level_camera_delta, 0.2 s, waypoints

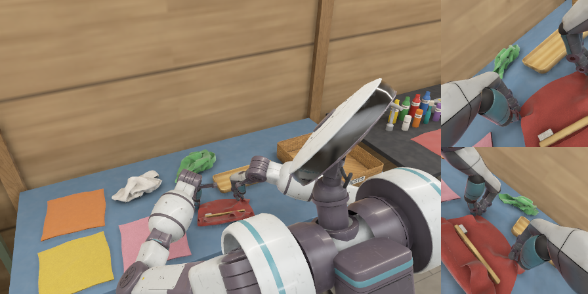R 40 1058 1204, 0 100 0, -50 0 87, 0, tips 19 70 145, 30 60 152, 5 62 153. L -157 1077 1194, 0 100 0, 17 0 -99, 0, tips 21 -46 154, 30 -62 155, 6 -60 154. Base. Camera 1898, -2 55 84, 100 4 0

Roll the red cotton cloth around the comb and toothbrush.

R499501501499500500500t507511494i499486493m502493496 L500486500501500500500t505461483i498523490m501511494 B501500500
